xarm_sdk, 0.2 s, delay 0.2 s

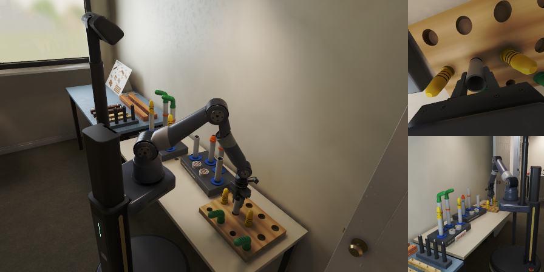R 350 -367 105, 0 0 -100, -24 -97 0, 37. Base. Camera -616 -822 1085, 70 52 -49, 63 -77 8
arm.set_servo_cartesian([350.0, -367.0, 104.8, -179.9, 0.1, -14.1])
arm.set_gripper_position(285)
base.move(0.0, 0.0, 0.0)

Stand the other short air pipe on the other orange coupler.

arm.set_servo_cartesian([360.4, -337.0, 183.9, -179.9, 0.1, -15.1])
arm.set_gripper_position(208)
base.move(0.1, 0.1, 0.0)
